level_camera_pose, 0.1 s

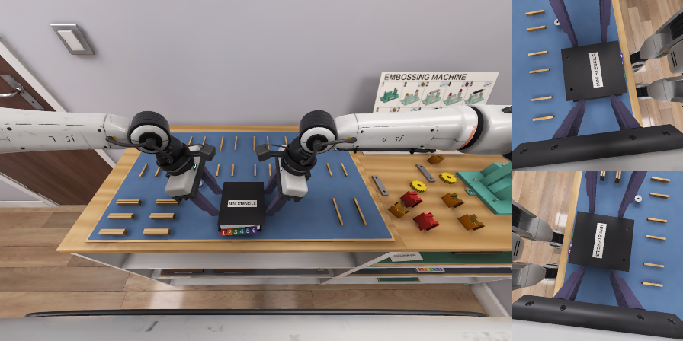R 38 441 251, -28 96 0, 0 0 100, 61. L -118 442 252, 28 96 0, 0 0 -100, 60. Base. Head 0 50. Camera 1357, 0 77 64, 100 0 0
R510610313472596500500500600061 L471610313528596500500500400060 B500500500 E500500

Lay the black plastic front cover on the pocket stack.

R507611313471596500500500600060 L470611313529596500500500400060 E501500
